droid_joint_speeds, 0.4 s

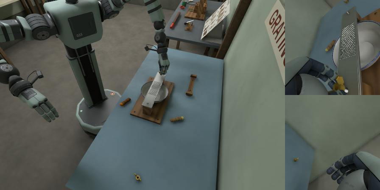R joints 152 75 27 109 25 4 -73, 560 -349 266, 39 11 -91, 88 23 41, 35, tips 12 15 104, 18 63 105, 3 63 105, -11 64 102. L joints 134 18 -13 110 -23 7 -40, 522 271 117, 2 -2 -100, -93 35 -2, 9, tips 12 -28 104, 21 -49 106, 5 -50 105, -9 -36 47. Torso joints 741. Base. Camera 1022 -302 751, -51 43 -75, 63 77 1

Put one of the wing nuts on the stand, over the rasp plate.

[0.00, 0.00, 0.00, 0.00, 0.00, 0.00, 0.00, 0.57, 0.000, 0.000, 0.000, 0.000, 0.000, 0.000, 0.000, 0.000, 0.000, 0.000, 0.000, 0.000, -0.05, 0.01, 0.01, -0.01, -0.01, 0.03, -0.02, 1.00, 0.000, 0.000, 0.000, 0.000, 0.000, 0.000, 0.000, 0.000, 0.000, 0.000, 0.000, 0.000, 0.000, 0.000, 0.000, 0.000]
